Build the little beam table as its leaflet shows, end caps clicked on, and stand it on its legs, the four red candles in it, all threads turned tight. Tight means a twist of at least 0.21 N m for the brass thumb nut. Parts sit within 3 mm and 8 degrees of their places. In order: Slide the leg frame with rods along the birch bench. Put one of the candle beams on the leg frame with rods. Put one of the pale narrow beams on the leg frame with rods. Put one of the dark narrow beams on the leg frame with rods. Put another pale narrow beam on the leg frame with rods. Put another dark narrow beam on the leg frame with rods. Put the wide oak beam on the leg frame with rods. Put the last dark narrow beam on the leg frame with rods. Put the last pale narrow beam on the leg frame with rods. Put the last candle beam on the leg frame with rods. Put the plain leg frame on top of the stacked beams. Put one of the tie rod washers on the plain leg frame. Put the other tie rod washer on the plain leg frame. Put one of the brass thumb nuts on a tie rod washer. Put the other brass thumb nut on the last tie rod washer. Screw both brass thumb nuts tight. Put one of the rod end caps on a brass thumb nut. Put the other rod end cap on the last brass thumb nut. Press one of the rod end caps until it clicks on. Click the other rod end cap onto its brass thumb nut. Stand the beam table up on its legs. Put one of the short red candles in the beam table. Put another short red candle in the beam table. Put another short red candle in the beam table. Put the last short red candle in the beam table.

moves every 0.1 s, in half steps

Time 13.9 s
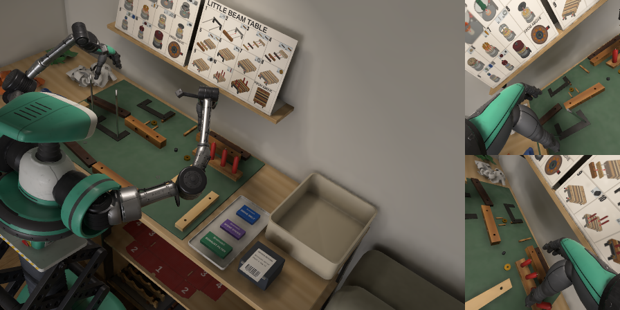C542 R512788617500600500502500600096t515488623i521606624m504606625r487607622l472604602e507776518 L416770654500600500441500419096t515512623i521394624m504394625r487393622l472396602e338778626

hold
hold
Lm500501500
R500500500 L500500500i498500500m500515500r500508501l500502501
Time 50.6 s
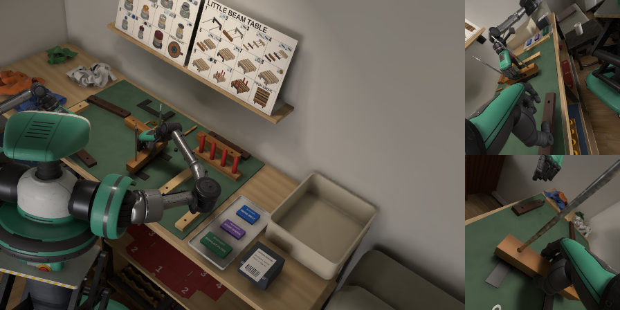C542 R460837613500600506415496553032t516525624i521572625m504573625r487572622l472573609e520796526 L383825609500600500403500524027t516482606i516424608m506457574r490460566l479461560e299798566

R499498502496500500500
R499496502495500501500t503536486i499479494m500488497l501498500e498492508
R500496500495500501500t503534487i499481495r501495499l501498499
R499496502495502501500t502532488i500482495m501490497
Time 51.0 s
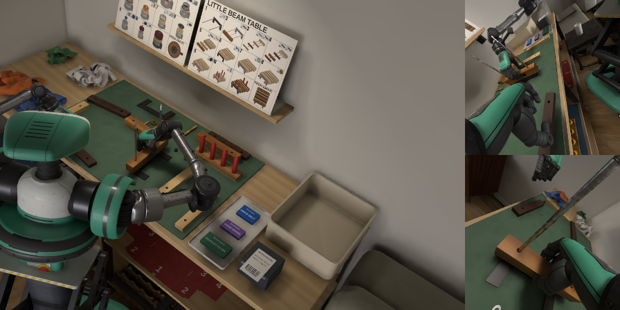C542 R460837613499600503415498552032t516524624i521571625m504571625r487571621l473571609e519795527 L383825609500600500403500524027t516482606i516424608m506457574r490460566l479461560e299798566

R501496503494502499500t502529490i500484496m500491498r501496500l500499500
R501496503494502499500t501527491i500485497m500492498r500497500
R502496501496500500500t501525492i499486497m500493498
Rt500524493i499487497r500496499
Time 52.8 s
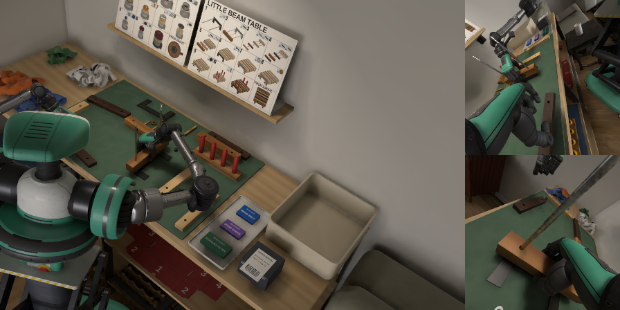C542 R460842614500600501415499553032t514524624i521571625m504571625r488571621l473569609e518797528 L383825609500600500403500524027t516482606i516424608m506457574r490460566l479461560e299798566

R501522498t501500500i499500500m500499500r500500501l500501500
Rt500499500i500501500m500501500r500501500l500503500
Rt500499500i501502500m500502500r500502500l500504500
Rt500499500i501502500m500503500r500503499l500504500
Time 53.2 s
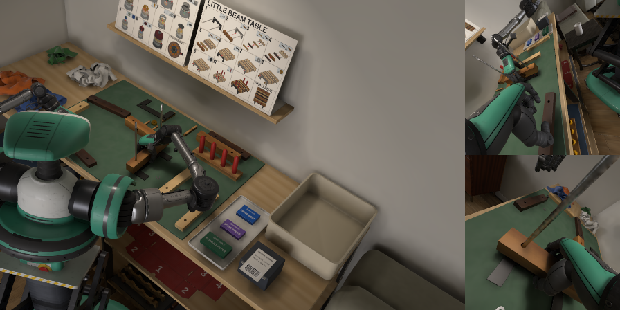C542 R460845614500600500415500553036t515522624i521572625m504572625r488572622l473572609e518798528 L383825610500600500403500524027t516482606i516424608m506457574r490460566l479461560e299799566

Rt500497500i500503500m500503500r500503500l500503500
Rt500491500i500508500m500508500r500508500l500509500
Ri500506500m500506500l500509500
hold
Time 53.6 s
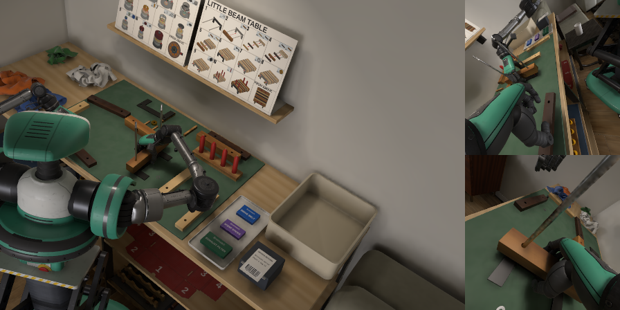C542 R460845614500600500415500553050t515514624i522579625m504580625r487580621l473581610e518798528 L383825609500600500403500524027t516482606i516424608m506457574r490460566l479461560e299798566

hold
hold
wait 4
R500494500
R500490500502502501500
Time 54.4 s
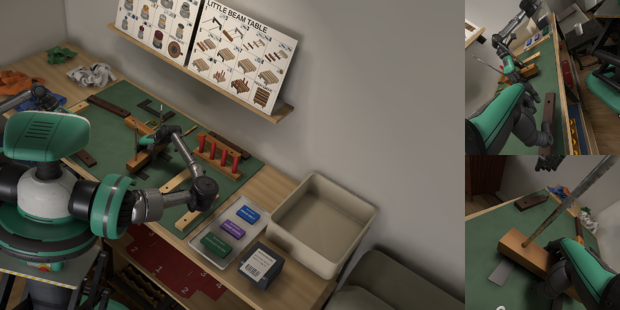C542 R460844614500600500415500553052t515513624i522580625m504580625r487581621l473583609e518798528 L383825609500600500403500524027t516482606i516424608m506457574r490460566l479461560e299798566

R501484498504502500500
R500478496506502501500
R502474497506502501500
R501474498506502501500
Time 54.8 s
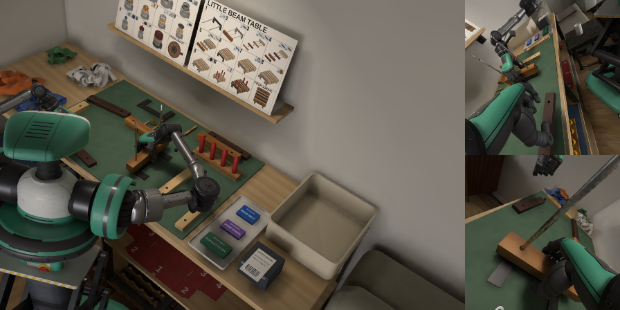C542 R460840613499600503416498554052t515513624i522580625m504580625r487581621l473583609e519797527 L383825609500600500403500524027t516482606i516424608m506457574r490460566l479461560e299798566

R501480498504502500500
R498486499
hold
hold
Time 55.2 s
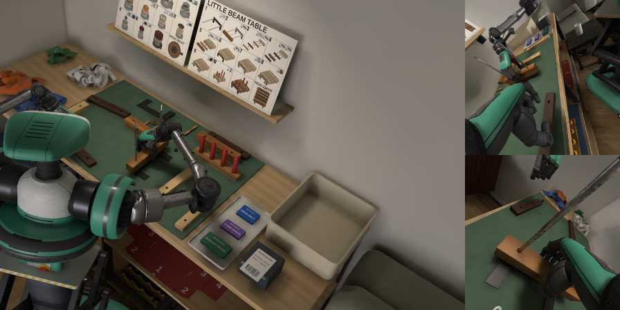C542 R460838614499600505416496555052t515513624i522580625m504580625r487581621l473583609e520796526 L383825609500600500403500524027t516482606i516424608m506457574r490460566l479461560e299798566

hold
R501498498t500506500i499495500m500495500r500495500l499496500
Rt500512500i499489500m500489500r500489500l499490500
Rt500512500i500489500m500488500r500488500l500489500
Rt501505500i500499500m499500500r500495500l500495500
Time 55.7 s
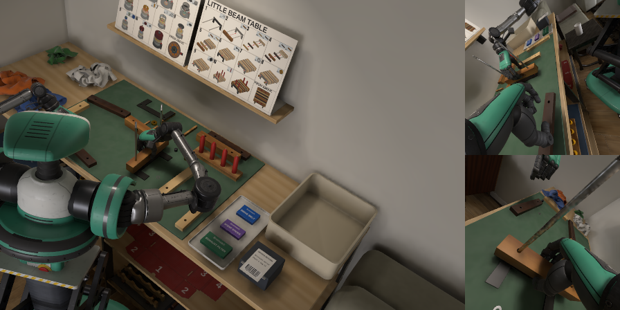C542 R460837614499600505416496555035t515522624i521572625m504572625r487572622l472574610e520796526 L383825609500600500403500524027t516482606i516424608m506457574r490460566l479461560e299798566

Rt502515497i500493499m500498499r500498499l500498500
Rt503531490i499486496m500495497r500495499
R501500498t504538485i499480494m501491497
Rt504536486m500491497r501494499
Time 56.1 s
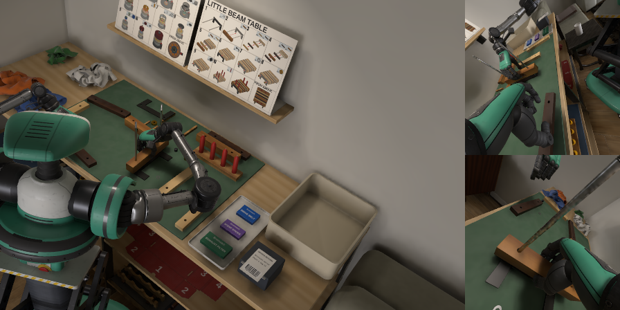C542 R461838613499600505416496554032t515525624i520572625m504572625r487572622l472573610e520796526 L383825609500600500403500524027t516482606i516424608m506457574r490460566l479461560e299798566

Rt504538484i500476493m500487496r501493498l500497500
Rt504537485m500487497
R499498502497502501500t504535486i500478494m501488497
R499498502496502500500t503533487i499480494m501490497r500495499
R499498502494502499500t502530489i499483495m500491497
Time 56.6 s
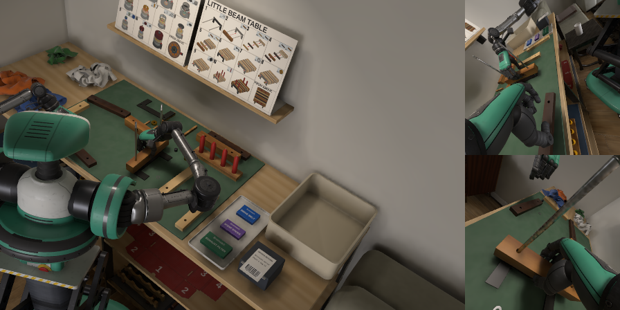C542 R460837614499600503416498555032t515524624i521571625m504571625r488571621l472571610e519796527 L383825609500600500403500524027t516482606i516424608m506457574r490460566l479461560e299798566

R499496502494500499500t502527491i499485496m500493498r500496499
R501496503493500500500t502525492i499486496
Rt501524493i499487497m500494498r500497500
Rt501523493
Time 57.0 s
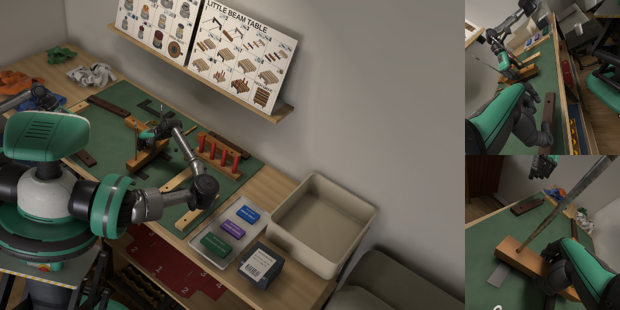C542 R460837614499600499416500555033t515524624i521571625m504571625r487571621l472571610e518796529 L383825609500600500403500524027t516482606i516424608m506457574r490460566l479461560e299798566

Rt501522493i500488497l501498500
Rt501522494m500494499
Rt501523494i500486497r501496499
Rt501526492i499485496m500493498l500499499
hold
R501502498
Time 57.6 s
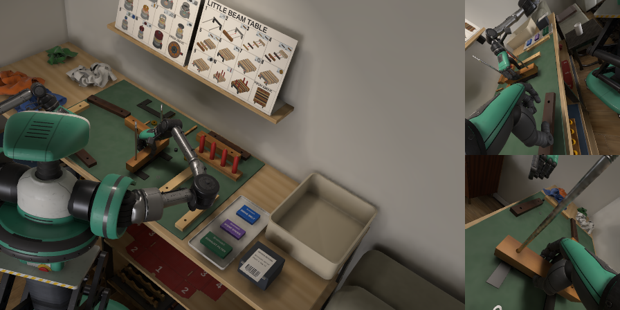C542 R460837614499600499416500555033t515524624i521571625m504571625r488571622l473571609e518796529 L383825609500600500403500524027t516482606i516424608m506457574r490460566l479461560e299798566

R500508500t501525492i500486496
R501516498
R501526498
R501536498t501527492
